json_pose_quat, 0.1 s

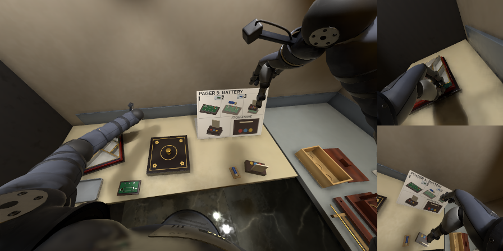R 492 -127 448, 0 0 -100, 100 0 0, 96, tips 15 -12 123, 21 106 124, 4 106 125, -13 107 122, -28 104 102. L 500 536 40, 0 32 -95, 55 -79 -27, 0, tips 15 -42 124, 23 -55 125, 6 -55 125, -10 -43 56, -22 -42 51. Base. Camera 125 15 678, 63 12 -76, 19 -98 0
{"right": {"position": [0.492, -0.127, 0.448], "rotation": [0.000, -0.707, -0.707, 0.000], "gripper": 0.096, "thumb": [0.015, -0.012, 0.123], "index": [0.021, 0.106, 0.124], "middle": [0.004, 0.106, 0.125], "ring": [-0.013, 0.107, 0.122], "little": [-0.028, 0.104, 0.102]}, "left": {"position": [0.500, 0.536, 0.040], "rotation": [0.155, -0.946, -0.282, -0.045], "gripper": 0.000, "thumb": [0.015, -0.042, 0.124], "index": [0.023, -0.055, 0.125], "middle": [0.006, -0.055, 0.125], "ring": [-0.010, -0.043, 0.056], "little": [-0.022, -0.042, 0.051]}, "base": [0.000, 0.000, 0.000]}

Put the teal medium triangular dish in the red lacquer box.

{"right": {"position": [0.492, -0.127, 0.447]}, "left": {"position": [0.500, 0.535, 0.039], "rotation": [0.154, -0.946, -0.282, -0.044], "thumb": [0.015, -0.040, 0.124], "index": [0.023, -0.057, 0.125], "middle": [0.006, -0.056, 0.125], "ring": [-0.010, -0.043, 0.055], "little": [-0.021, -0.042, 0.051]}}
